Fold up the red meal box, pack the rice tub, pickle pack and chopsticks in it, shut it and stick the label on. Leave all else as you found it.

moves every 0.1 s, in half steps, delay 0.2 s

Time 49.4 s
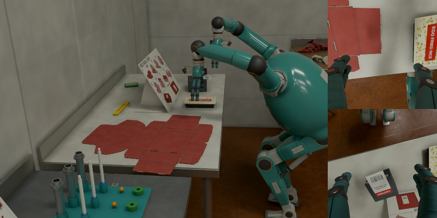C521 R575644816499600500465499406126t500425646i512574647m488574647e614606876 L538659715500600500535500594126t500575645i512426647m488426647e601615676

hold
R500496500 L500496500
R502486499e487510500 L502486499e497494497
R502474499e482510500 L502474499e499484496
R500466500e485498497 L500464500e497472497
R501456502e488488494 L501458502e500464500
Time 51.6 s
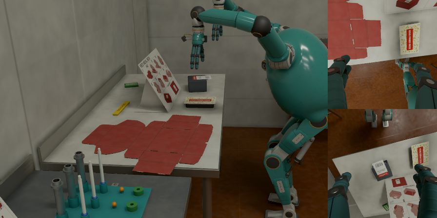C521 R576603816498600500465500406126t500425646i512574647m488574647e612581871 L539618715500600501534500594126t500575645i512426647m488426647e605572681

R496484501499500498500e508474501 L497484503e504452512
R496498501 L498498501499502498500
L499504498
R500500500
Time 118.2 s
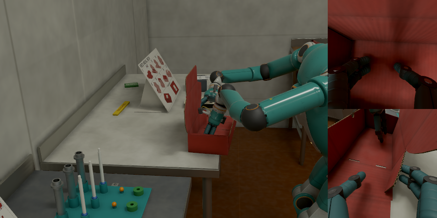C521 R549675689477558422404473509070t500456645i512544646m488543646e633645759 L540685633462592504525506597048t500533645i512467646m488468646e573630556

R522500482549478512500 Lt500508502m500498500
R518500475547478513500 Lt500509502
R515500467546476512500i500497500
R510500461547476510500
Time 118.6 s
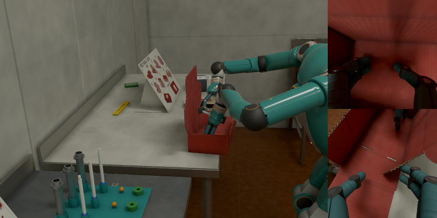C521 R555675690484578440405472488070t500456645i512545646m488543646e627635761 L540684633462592504525506597048t500532646i512467646m488468647e573630556

R495500450547484516500i500497501 Lt500510502
R481502438540492521500
R466504440531496522500
R458506449521500519500 Lt500511501
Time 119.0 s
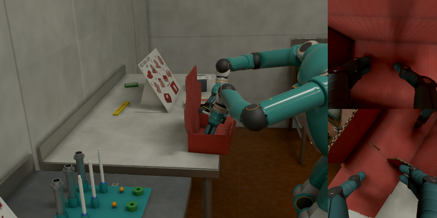C521 R557674682481594472413471461069t500456645i512542646m488543646e616629754 L540684633462592504525506597048t500532646i512467646m488467647e573630556

R470506470512502511500i500501500
R487504490
Ri500502499 Lt500511502
hold
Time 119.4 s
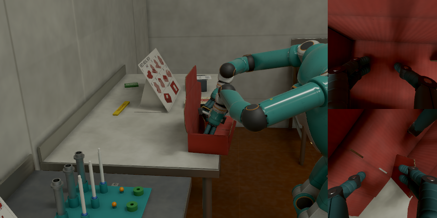C521 R550675671469594488417467455068t500456645i512541647m488542646e605629742 L540684633462592504525506597049t500533645i512467646m488468646e573630556

hold
Lm500497501
Lt500511502
R494506502
R494508502
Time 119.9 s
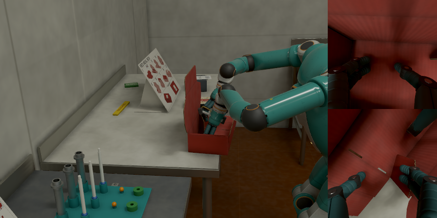C521 R550675671468594488417467455069t500456645i512543646m488543646e605629742 L540685633462592504525506597049t500533645i512467646m488468646e573630556

Rm500501501
hold
hold
R515486516491498489500 Lm500496501
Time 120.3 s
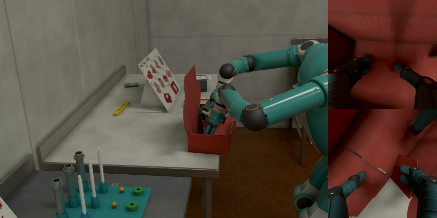C521 R550675672468594488417466455070t500456645i512543646m488543646e605630742 L540684633462592504525506597049t500533645i512467646m488468646e573630556

R534468532482496478500
R529450546484496477500
R521440548491498479500m500500499 Lt500510502
R537450532489500478500e521466529
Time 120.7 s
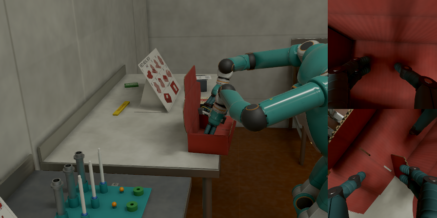C521 R554672675475595482415470456070t500456645i512543646m488544647e608628747 L539684633462592504525506597049t500534645i512467646m488468647e573630556

R565468514484500474500
R589484502480502472500
R603494493479502471500 Lm500496501
R608498490477502472500
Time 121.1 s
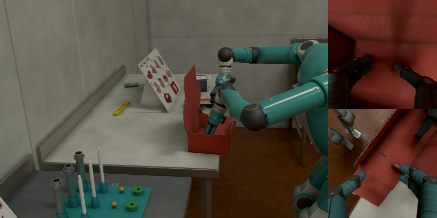C521 R564661681491596473412480458070t500456645i512543646m488543646e614622754 L540684633462592504525506597049t500533645i512467646m488467647e573630556

R604500488477502472500
R581520491481500477500
R552544494487500485500 Lm500495501
R518562500496500493500
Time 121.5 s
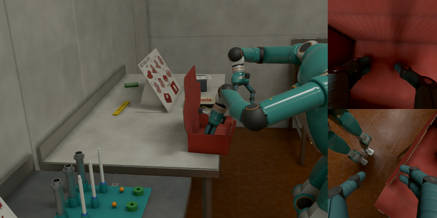C521 R590660679511589456408493462070t500456645i512543646m488543646e625624762 L540684633462592504525506597049t500533645i512467646m488467647e573630556

R489564506503500500500
R464542516510502510500
R445516524520504518500
R435502515522506521500
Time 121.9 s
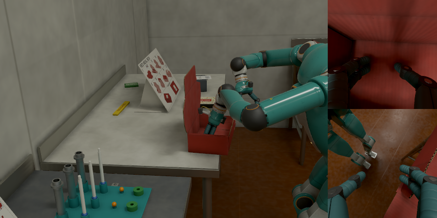C521 R593673679514588455408495462070t500456645i512543646m488543646e631630764 L540684633462592504525506597049t500533645i512467646m488467647e573630556

R432502496521506519500
R436502475521512514500
R445500457519518508500
R459500443511520504500
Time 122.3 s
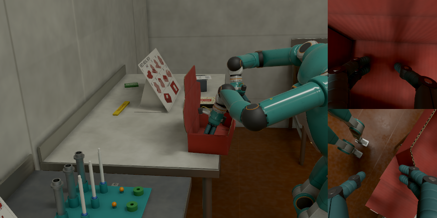C521 R580673681499595469407488465069t500456645i512542646m488543646e624629760 L540684633462592504525506597049t500533645i512467646m488467647e573630556

R475502435504520502500 Lt500510502
R494502433500516500500i500502501
R508502437500512500500i500503501
R507502461500508500500e480500475
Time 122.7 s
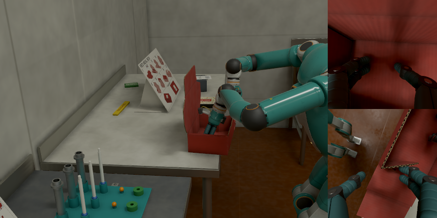C521 R573673669493597476403487478069t500456645i512542646m488543646e611631749 L540684633462592504525506597049t500533645i512467646m488467647e573630556

hold
R497500500
Ri500499500
Lm500496500
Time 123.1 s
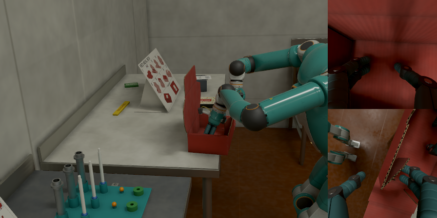C521 R574673662491597477402487483071t500456645i512545647m488543646e606631743 L540684633462592504525506597049t500533645i512467646m488467647e573629556

hold
Ri500498499
hold
Ri500498499
Ri500498500 Lm500499500
R499500498i500498500
Lt500509503m500500501
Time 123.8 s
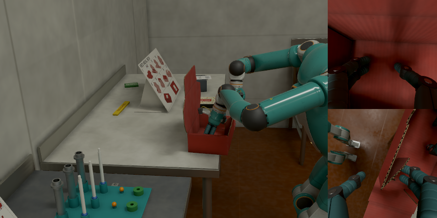C521 R574673662491597477402487483070t500456645i512544646m488543646e606631743 L540685633462592504525506597050t500533645i512467646m488465646e573630556

Ri500498500
Ri500498500 Lm500501501
R493498516497496500500t500509500i500499500m500491500 L497524497
R484492544496490501500t500512500m500488500 Lt500510502m500502500
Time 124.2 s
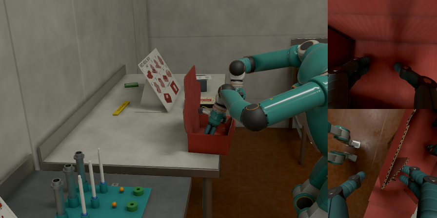C521 R574673661491597477402487483070t500456645i512543646m488543646e606631743 L540684633462592505525506597050t500533646i512467646m488465647e573630556

R489490566484488503500t500512500i500500501m500488500 Lm500502500
R508490573468488505500t500501500i500498500m500499500 Lt500509501
R527498571458496511500t500507499i500490500m500495500e627496598 Lm500502500
R541508560454508517500t500516496i500481498m500488498e648490593
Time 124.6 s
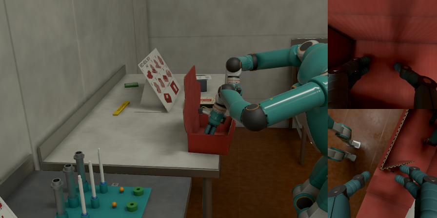C521 R573671671492594467404484477054t500467645i512543647m488533646e612630750 L540684633462592505525505597050t500533646i512467646m488465647e573629556

R546516550456514518500t500527491i500475495m500479495e654486575 Lm500503499
R545520543460514517500t500500501i500497500m500497500
R539520538463514518500t500494503i500500501m500502501
R538520534464516516500t500486505m500509503 Lt500508501
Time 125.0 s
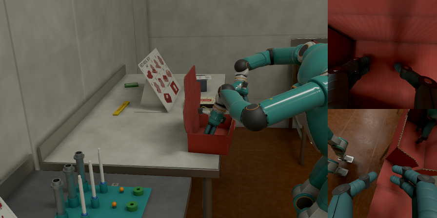C521 R582672683479577440406466490020t500485641i512524644m488520644e643629770 L539684633462592504525506597050t500534645i512467646m488466647e573630556

R538518534467516517500 Lm500500501
R535520533469514515500
R534520532470514514500 Lt500508502m500499501
R534524532469514515500
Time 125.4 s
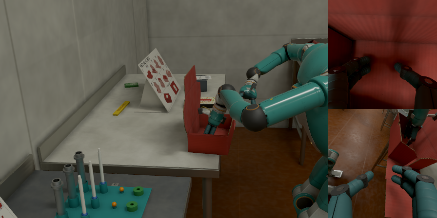C521 R591675690463556426411455510037t500473645i512528646m488527646e668624775 L539685633462592504525506597049t500534645i512467646m488468646e573630556

R535536533467514517500
R535550533464516519500 Lm500498501
R523568522471512518500e579614410 Lt500507502
R505584509479506515500e529596422
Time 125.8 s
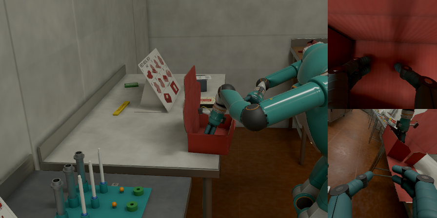C521 R598681697450531419419450531038t500472645i512528646m488527646e693641768 L539685633462592504525506597049t500533645i512467646m488468646e573630556

R490582500483504511500
R483572501486502509500
R465544505 Lt500508502m500498500
R444512510498500501500
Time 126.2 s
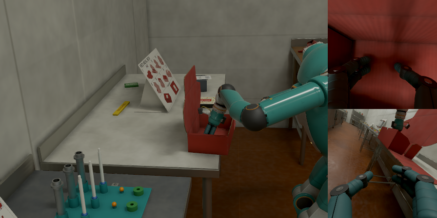C521 R599695699443513419426448543038t500472645i512528646m488527646e703663750 L539684633462592504525506597049t500533645i512467646m488468647e573630556

R432498512
R436496511e445506514 Lm500498501
R459498507
R483500504 Lm500497501
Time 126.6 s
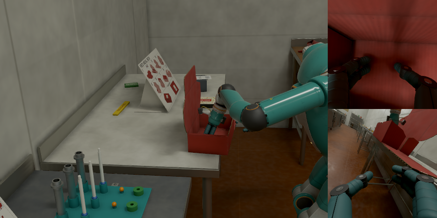C521 R587699701443509418428447545038t500472645i512528646m488527646e693671747 L539685633462592504525506597049t500533645i512467646m488467646e573630556

hold
hold
R499470498506496501500
R496438498511490501500
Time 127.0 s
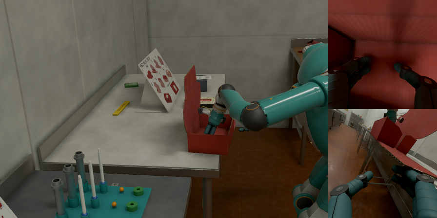C521 R584699702443509418428447545038t500472645i512527646m488527647e689671748 L539684633462592504525506597049t500533645i512467646m488467646e573630556

R495428497517488502500
R492428494523488502500e480438558
R483430483533488502500i500500501e462416570 Lt500509502
R476434471541486500500
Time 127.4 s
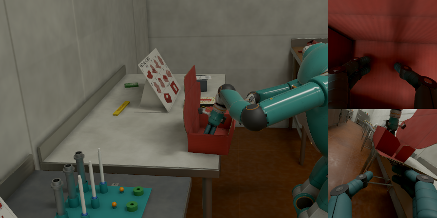C521 R584687701448517416426442534038t500472645i512527646m488527647e688664755 L540684633462592504525506597049t500533645i512467646m488467647e573630556

R472440466547484500500i500501501
R469444466548482502500
R468450467549482504500 Lm500496501
R466456468551480505500i500502500
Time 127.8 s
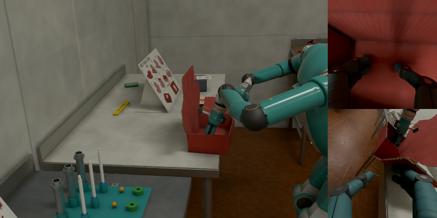C521 R580673694457543421424435506038t500472645i512526647m488527647e675642770 L539684633462592504525506597049t500533645i512467646m488467647e573630556

R462460466551478505500i500503500
R460462463549476504500
R457462460548474505500
R456464459548474505500
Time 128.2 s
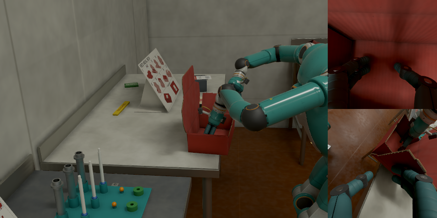C521 R573664688466569436429436469038t500472645i512526646m488527647e653625773 L539684633462592504525506597049t500533645i512467646m488467647e573630556

R458470462543470509500
R463480468539466512500 Lt500510502
R469488474531460516500
R471494477528458518500
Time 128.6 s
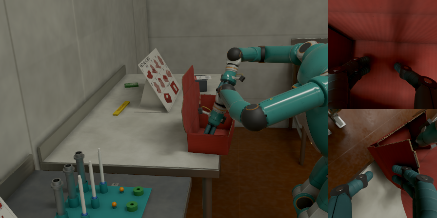C521 R565657680472586456443449436038t500472645i512527646m488527647e628623764 L539684633462592504525506597049t500533645i512467646m488467647e573630556

R471498477528458518500
R473504473528462516500i500502501
R477524465534476503500
R484544459540494496500
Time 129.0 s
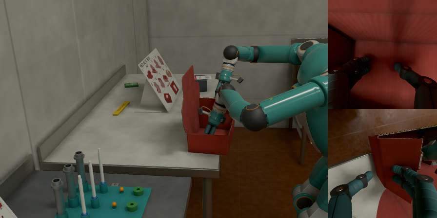C521 R559656675472591468473460412038t500472645i512527646m488527647e615621756 L539684633462592504525506597049t500533645i512467646m488467647e573630556

R492554468546506499500
R496556483545510502500i500503501
R495554491532508505500
R492554494518504506500
